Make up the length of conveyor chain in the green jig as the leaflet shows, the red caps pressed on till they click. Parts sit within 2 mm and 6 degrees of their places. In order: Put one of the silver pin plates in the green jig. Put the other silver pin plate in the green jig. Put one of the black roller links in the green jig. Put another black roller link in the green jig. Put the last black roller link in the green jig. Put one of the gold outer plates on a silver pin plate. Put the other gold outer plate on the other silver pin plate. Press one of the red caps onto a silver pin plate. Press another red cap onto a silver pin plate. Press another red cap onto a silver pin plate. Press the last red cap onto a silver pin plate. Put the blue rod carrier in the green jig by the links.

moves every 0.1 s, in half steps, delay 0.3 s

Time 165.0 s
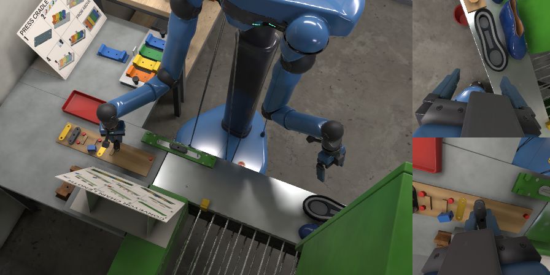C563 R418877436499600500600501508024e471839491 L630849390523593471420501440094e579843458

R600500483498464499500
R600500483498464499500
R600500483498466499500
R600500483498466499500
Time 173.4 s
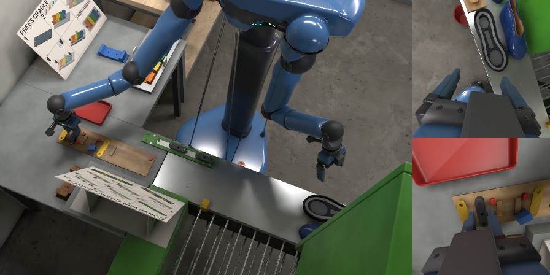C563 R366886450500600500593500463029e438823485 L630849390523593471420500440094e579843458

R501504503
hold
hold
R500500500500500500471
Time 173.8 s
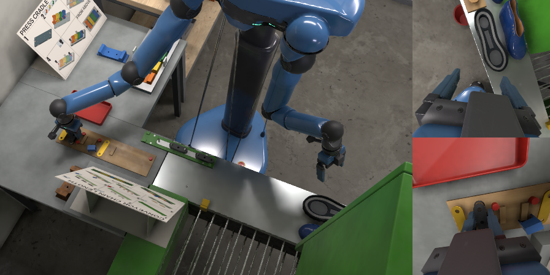C563 R366892449500600500593500463029e437822485 L630849390523593471420501440094e579843458

hold
hold
hold
hold
hold
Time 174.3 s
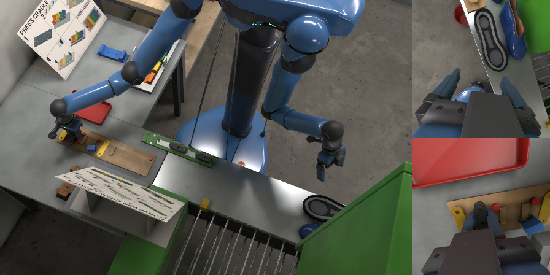C563 R366892450500600500593500463028e437822485 L630849390523593471420500440094e579843458

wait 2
R500482500
R503466499
R511448500500496500500
R522438499500488500500
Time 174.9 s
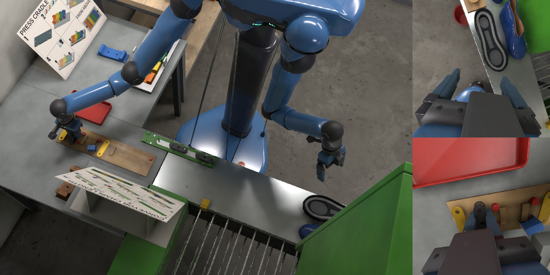C563 R366892450500600500593500463024e437822485 L630849390523593471420501440094e579843458

R541454498500478500500
R559480496501470498500
R565494496501466498500
R565498496500464500500
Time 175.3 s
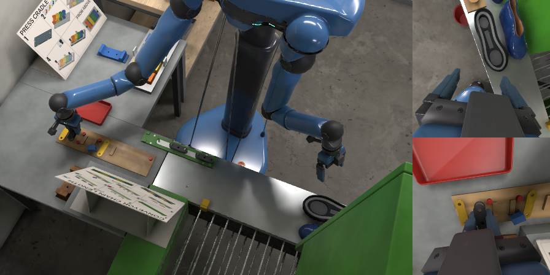C563 R370880449499600500595501469024e440825486 L630849390523593471420501440094e579843458

R563500496500464500500
R563498496501466498500
R565498496501466498500
R565500496500466500500
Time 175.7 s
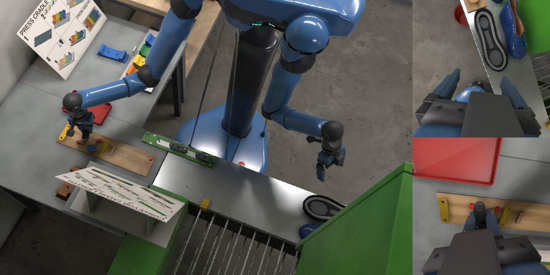C563 R384879449499600500600501495024e451832488 L630849390523593471420501440094e579843458

R563500496500466500500
R563500497501466498500
R565500498501466498500
R563500496498464499500
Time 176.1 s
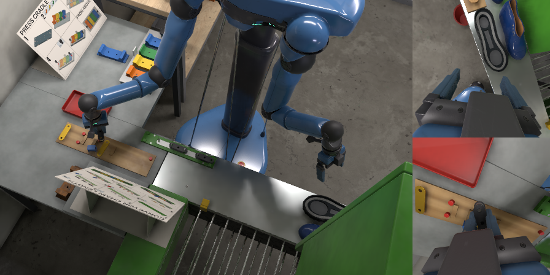C563 R399879448499600500598501522024e462837492 L630849390523593471420501440094e579843458

R563498496498464499500
R565498496500466500500
R565500496501466498500
R563500496501466498500
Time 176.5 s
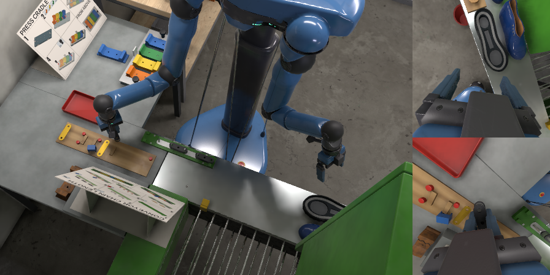C563 R413879447500600500588501548024e472840496 L630849390523593471420501440094e579843458

R563500497500466500500
R563500497500466500500
R563498496498466499500
R563498496498466499500
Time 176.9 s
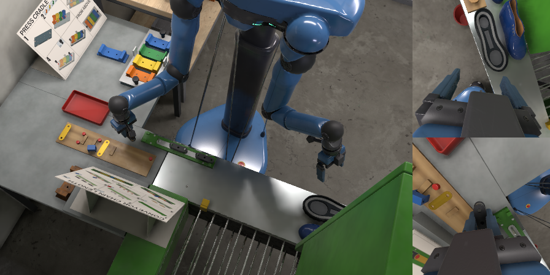C563 R427879446500600500572500569024e480842501 L630849390523593471420501440094e579843458

R563502497500466500500
R560508499501470498500
R546514498501478498500
R527518497501486498500
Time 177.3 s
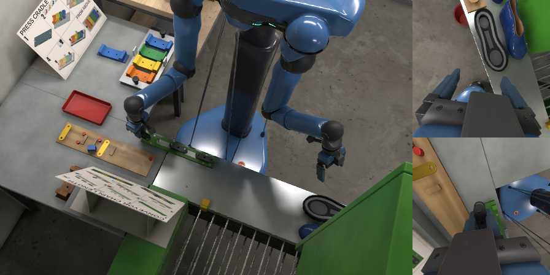C563 R442879445499600499551501586024e487843507 L630849390523593471420501440094e579843458

R511512500501492498500
hold
R500500500
hold
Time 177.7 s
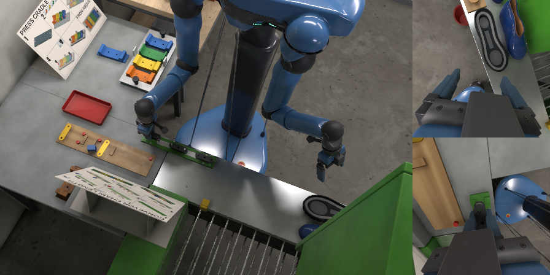C563 R450882445500600500537500593024e490844511 L630849390523593471420500440094e579843458

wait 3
R500500500
R499504502499500502500
R501508503
R502512501
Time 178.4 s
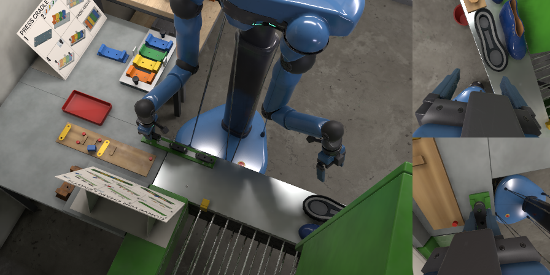C563 R450883445500600500537500593024e490844511 L630849390523593471420500440094e579843458

R500518500
R499522502
R500524500
R500522500
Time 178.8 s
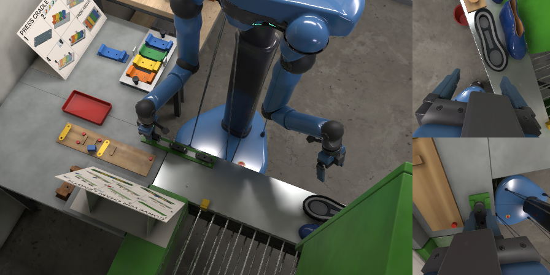C563 R450885445499600500537500593024e491844512 L630849390523593471420500440094e579843458

R500516500
R500508500
R500504500
hold
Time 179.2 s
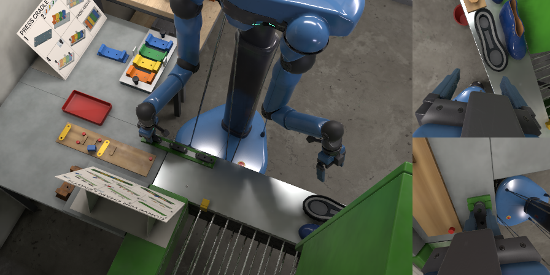C563 R450890445499600500537500593024e491844513 L630849390523593471420501440094e579843458

hold
R500500500500502500510
hold
hold
hold
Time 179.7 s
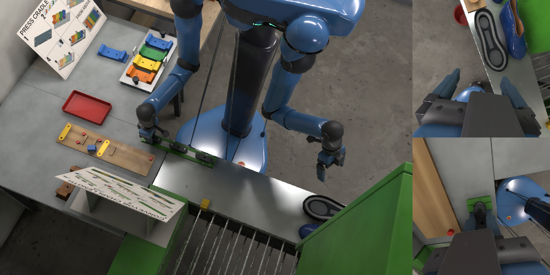C563 R450891445500600500537500593024e491844513 L630849390523593471420500440094e579843458

hold
hold
hold
hold
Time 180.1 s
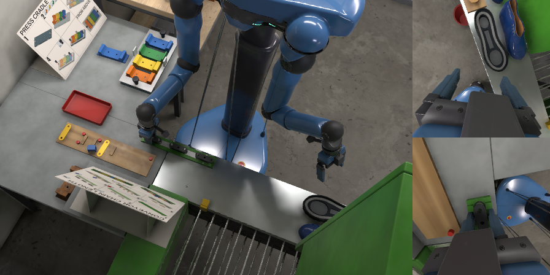C563 R450891445500600500538500593034e491844513 L630849390523593471420500440094e579843458

R500484500
R500466500
R496448500500496500500
R487438501499492502500
R461452503497482503500
R437472503497472503500
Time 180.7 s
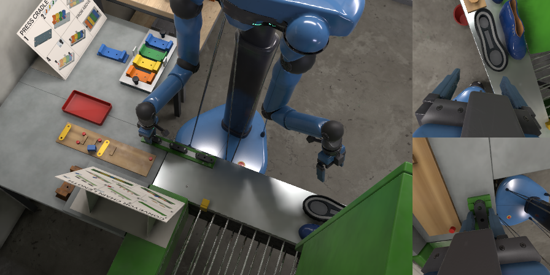C563 R450888445499600500538500593034e491844513 L630849390523593471420500440094e579843458

R426488505499466502500
R423496506502464501500
R425500507504466501500
R427500507504466501500
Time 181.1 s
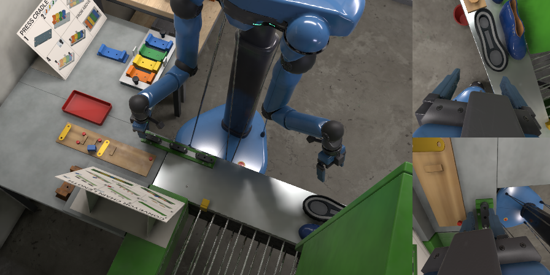C563 R442877446498600497525503597034e488844508 L630849390523593471420500440094e579843458

R427500507503464499500
R428500505503464499500
R426500505503466499500
R425498507502466501500
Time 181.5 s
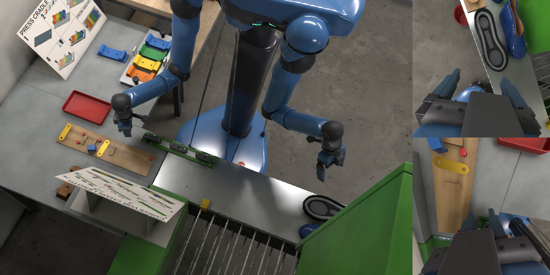C563 R425877447498600499498501600034e480843501 L630849390523593471420500440094e579843458

R425498507500464500500
R426498505500464500500
R426498505499464502500
R425500507499464502500
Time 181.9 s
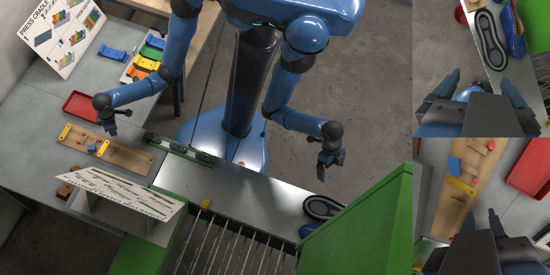C563 R408877448500600500471500596034e470840495 L630849390523593471420500440094e579843458

R425500507500466500500
R425498507502466501500
R426498505501464503500
R426498505499464502500
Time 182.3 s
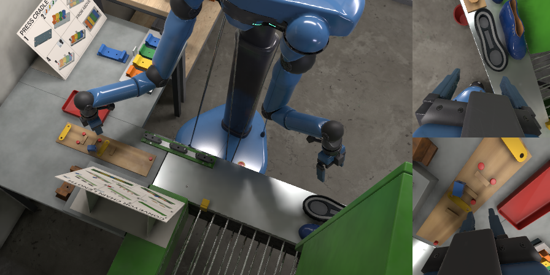C563 R392877449500600499445501583034e458835491 L630849390523593471420500440094e579843458

R425498507499466502500
R427500507500466500500
R428502505500466500500
R432504505499468502500
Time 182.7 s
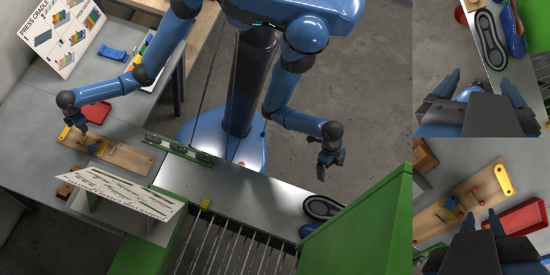C563 R375877451500600500424500565034e445828487 L630849390523593471420500440094e579843458

R452510504499476502500
R474514501499488502500
R489510500499494502500
R496506500
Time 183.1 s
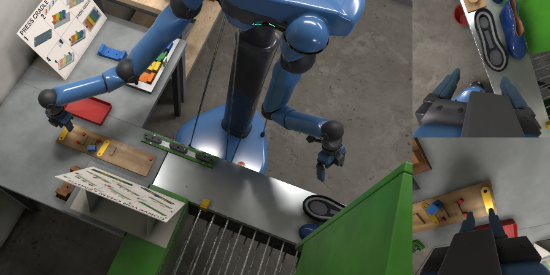C563 R359878452501600500410501544034e431817485 L630849390523593471420500440094e579843458

hold
R498500499
hold
R500500500
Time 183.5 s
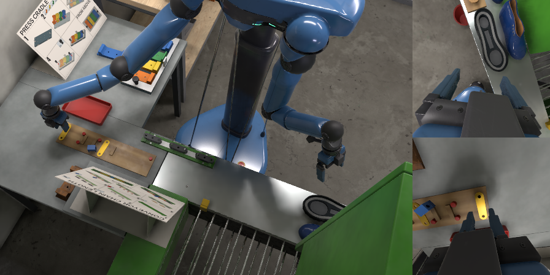C563 R355880452500600500407500537034e428814484 L630849390523593471420500440094e579843458

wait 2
R500508500
R500520500
R500534500
R500540500
